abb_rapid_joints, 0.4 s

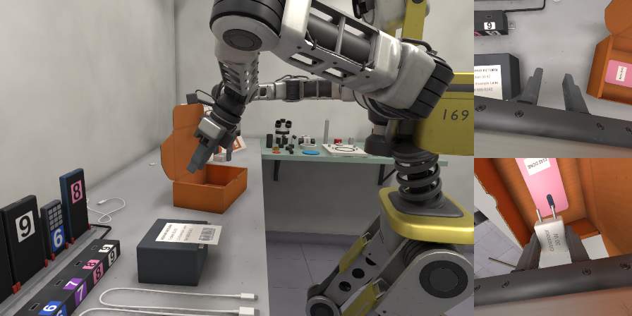R joints 86 36 -90 86 87 -87 -30, 501 -169 120, 0 0 -100, 99 -16 0, 37. L joints 113 38 -118 121 67 -69 85, 461 142 169, 49 5 -87, -3 -100 -8, 32. Torso joints 388. Base. Camera 179 787 354, 27 -94 -23, -96 -28 2
T_ROB_R: MoveAbsJ [86.2,35.5,-90.5,86.1,87.0,-87.1,-30.3], vmax, fine, tool0;
T_ROB_R: g_MoveTo 37.4;
T_ROB_L: MoveAbsJ [112.6,37.8,-117.7,121.1,67.5,-69.4,85.4], vmax, fine, tool0;
T_ROB_L: g_MoveTo 32.4;
Set_torso [387.8];
Set_base [0.0,0.0,0.0];

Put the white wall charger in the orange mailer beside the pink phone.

T_ROB_R: MoveAbsJ [79.1,30.2,-94.3,79.6,82.6,-78.7,-36.0], vmax, fine, tool0;
T_ROB_R: g_MoveTo 34.5;
T_ROB_L: MoveAbsJ [112.6,37.9,-117.6,121.2,67.5,-69.4,85.4], vmax, fine, tool0;
